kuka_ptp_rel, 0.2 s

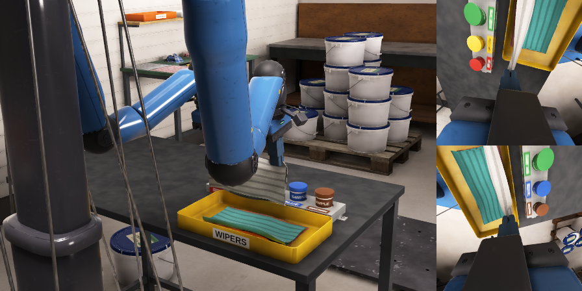R joints -18 8 109 -3 -108 -73, 485 -99 1039, 17 0 -99, 99 0 17, 2. L joints -18 8 109 -3 -108 -74, 485 98 1038, 17 0 -98, -98 0 -17, 2. Torso joints 837. Base. Camera -641 -765 1485, 76 58 -30, 60 -80 -3

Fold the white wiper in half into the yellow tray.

R: PTP_REL {A1 -0.22, A2 0.12, A3 -0.15, A4 -0.12, A5 -0.02, A6 0.17}
R: GRIP(0.0)
L: PTP_REL {A1 0.25, A2 -0.05, A3 0.01, A4 0.13, A5 0.06, A6 -0.19}
L: GRIP(0.9)
SET_base({forward -3.5, left -31.0, turn_left 0.00})
